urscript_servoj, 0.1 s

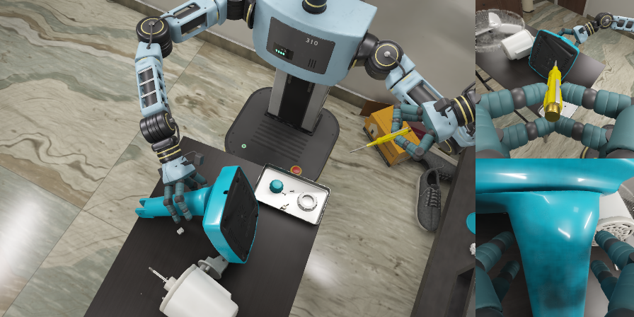R joints 89 33 -85 72 -69 39 -158, 675 -33 98, 47 70 -53, 82 -13 56, 83, tips 19 -50 131, 19 50 131, -19 50 131, -19 -50 131. L joints 63 65 2 102 -70 98 -95, 427 313 349, 57 -67 -48, -74 -67 6, 6, tips 19 10 107, 19 -12 107, -19 -5 108, -19 5 108. Torso joints 450. Camera 1023 210 1157, -44 -17 -88, -46 89 5
servoj([1.5558, 0.5685, -1.4886, 1.2559, -1.2064, 0.6819, -2.7647]) # right
rq_move(65) # right
set_thumb([0.019, -0.050, 0.131]) # right
set_index([0.019, 0.050, 0.131]) # right
set_middle([-0.019, 0.050, 0.131]) # right
set_ring([-0.019, -0.050, 0.131]) # right
servoj([1.1071, 1.1349, 0.0424, 1.7752, -1.2234, 1.7152, -1.6520]) # left
rq_move(242) # left
set_thumb([0.019, 0.010, 0.107]) # left
set_index([0.019, -0.012, 0.107]) # left
set_middle([-0.019, -0.005, 0.108]) # left
set_ring([-0.019, 0.005, 0.108]) # left
set_torso([0.450])

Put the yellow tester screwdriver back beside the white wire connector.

servoj([1.5309, 0.4837, -1.4888, 1.1626, -1.2126, 0.6611, -2.7896]) # right
rq_move(66) # right
servoj([1.1061, 1.1351, 0.0439, 1.7753, -1.2224, 1.7150, -1.6521]) # left
rq_move(255) # left
set_thumb([0.019, -0.003, 0.097]) # left
set_index([0.016, 0.007, 0.089]) # left
set_middle([-0.019, 0.015, 0.087]) # left
set_ring([-0.019, -0.015, 0.087]) # left
